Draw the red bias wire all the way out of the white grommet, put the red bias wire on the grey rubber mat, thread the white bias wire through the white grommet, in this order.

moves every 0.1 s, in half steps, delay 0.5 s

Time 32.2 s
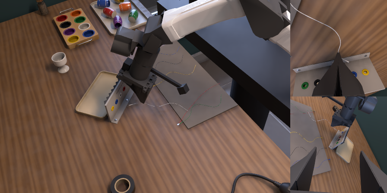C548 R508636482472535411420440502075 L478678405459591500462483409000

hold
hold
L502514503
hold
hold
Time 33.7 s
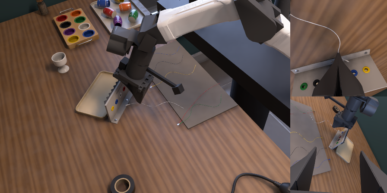C548 R508636482472535411420440502075 L476678405459591500460482410000

L476450499508554528500
L477458501507556526500
L479464504508554524500
L480468506507546522500
L483472506506538517500
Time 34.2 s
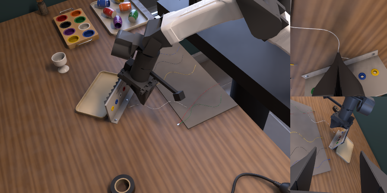C548 R508636482472535411420440502075 L478679405459591509445483418000

L486480509505528511500
L489488509504520507500
L493492507
L493492504502508503500
hold
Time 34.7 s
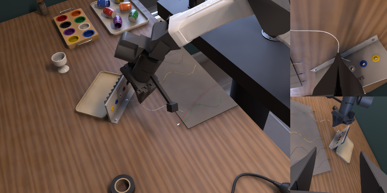C548 R508636482472535411420440502075 L476677404456586524426480436000

hold
hold
L495494503501502502500
L494496506502500499500
L490494506
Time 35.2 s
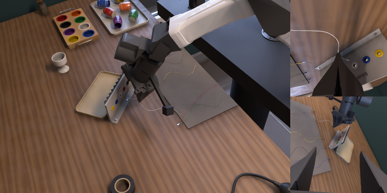C548 R508636482472535411420440502075 L476677405456586528423480440000

L487490506
L484492505
L490500504
L498510504500500493500
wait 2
L506518501
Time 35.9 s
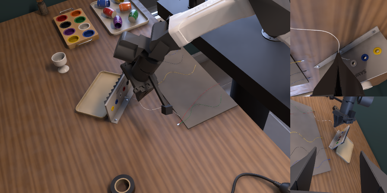C548 R508636482472535411420440502075 L474674406455585528423479440000

hold
hold
hold
hold
hold
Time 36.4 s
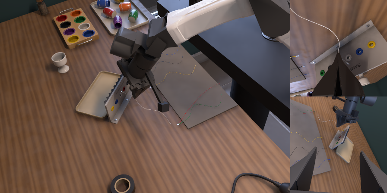C548 R508636482472535411420440502075 L473673406455585528423479440000

hold
L502520503
L504526502
L506532501500500493500
L507536500
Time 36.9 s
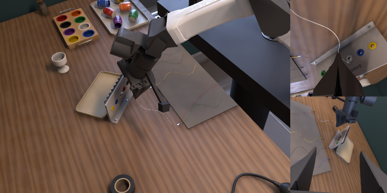C548 R508636482472535411420440502075 L474673406456585528422479440000

hold
hold
hold
hold
hold
hold
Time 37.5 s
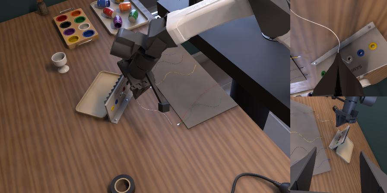C548 R508636482472535411420440502075 L474674406456585528422480440000

hold
hold
hold
L502526503
L500528504
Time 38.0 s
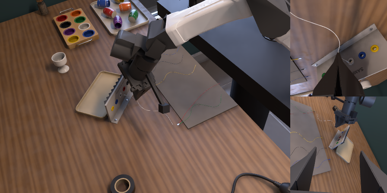C548 R508636482472535411420440502075 L474675406457586528422480440000

L499530506
L497530507501502497500
L494524506
hold
hold
hold
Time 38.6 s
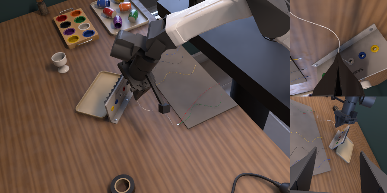C548 R508636482472535411420440502075 L474676406457586528422480441000

hold
hold
hold
L490512506501500502500
L486510509502502503500
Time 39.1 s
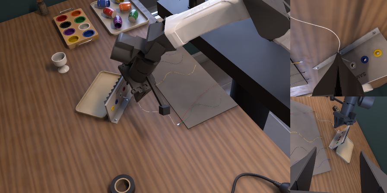C548 R508636482472535411420440502075 L474677406458586528422481441000

L485506510
L483504511500502504500
L481502512502502506500
L480500513
L481500512
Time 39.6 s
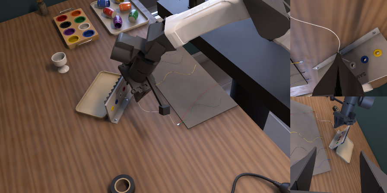C548 R508636482472535411420440502075 L474677406458586528422481441000

hold
hold
hold
hold
hold
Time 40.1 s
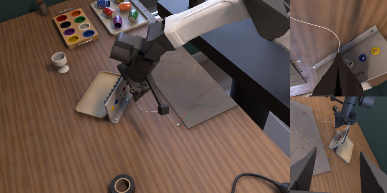C548 R508636482472535411420440502075 L473676406456585528422480441000

hold
hold
hold
hold
hold
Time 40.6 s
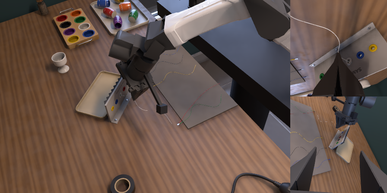C548 R508636482472535411420440502075 L472675407455585528422479441000

hold
hold
hold
hold
hold
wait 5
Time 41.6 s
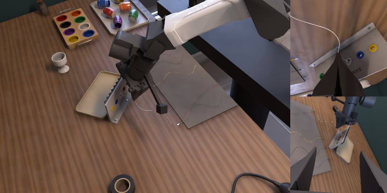C548 R508636482472535411420440502075 L472675407455585528422479441000

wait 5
L492514510
L490516511
L489516512
L484516512501502502500
L482514513
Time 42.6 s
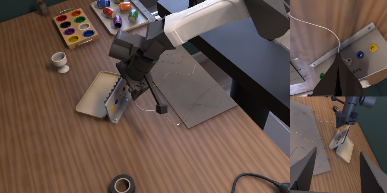C548 R508636482472535411420440502075 L472675407455585528422479441000

L482514513
L481512514502502503500
L481512514
L481512514502494503500
L480510513504486502500
L480510513506478501500
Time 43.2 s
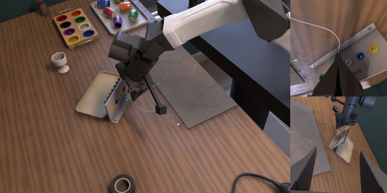C548 R508636482472535411420440502075 L471676407455585528422479441000

L478508514506470501500
L475508513508466502500
L476508515508462502500
L475510513510462501500
L477512512509462499500
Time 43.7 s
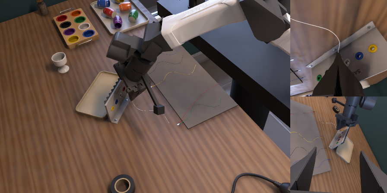C548 R508636482472535411420440502075 L470676408454584528424479439000

L477512512509464499500
L481512512507468500500
L486512509504474500500
hold
L490512506
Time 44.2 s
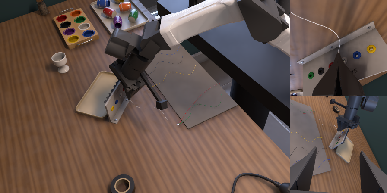C548 R508636482472535411420440502075 L467676410449583523437482424000

L490512506501494502500
hold
hold
hold
hold
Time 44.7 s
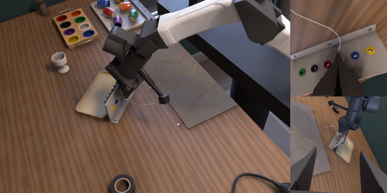C548 R508636482472535411420440502075 L466676410447583518448485416000

hold
L494514506500498500510
L496514505499498498514
L499514503
L502512503500496496510
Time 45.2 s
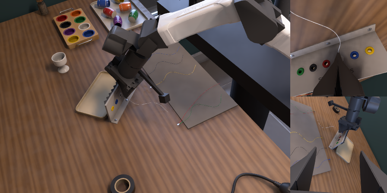C548 R508636482472535411420440502075 L465676410446583518449485415000

L507506500498494494500
L515502498498488489510
L523504495498484485500
L531508492495480482504
L532514494495482482500
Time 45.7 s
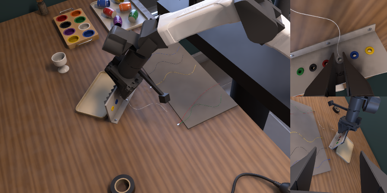C548 R508636482472535411420440502075 L465676410446583518449485415023

L530518495497484483500
hold
L514514500
L508512502498494494500
hold
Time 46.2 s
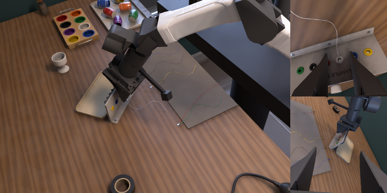C548 R508636482472535411420440502075 L468675409449585514454487412038

hold
hold
hold
hold
hold
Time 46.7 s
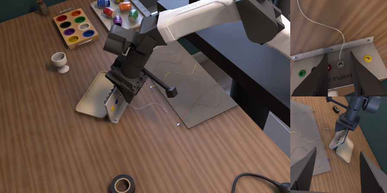C548 R508636482472535411420440502075 L471676408453587511458489410038

hold
L498500497500494500500
L496494490504488502493
L499494487507476503500
L503498482512466504494
